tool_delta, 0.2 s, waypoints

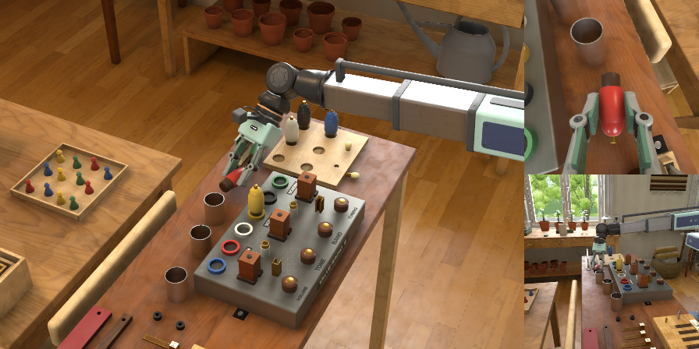R -68 1161 1347, -47 72 -51, -74 -2 67, 30. Base. Camera 1204, -1 65 76, 100 1 0

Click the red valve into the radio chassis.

R574478463490462473471
